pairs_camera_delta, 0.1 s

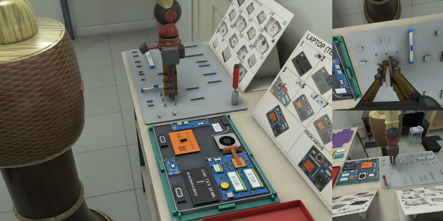R 17 -63 1248, 5 83 56, -11 -55 83, 6. Camera 1539, -5 -83 -56

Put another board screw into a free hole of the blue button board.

position x=-1 y=-6 z=-24 rotation rx=+0.0 ry=+0.0 rz=+0.1 grip=-6
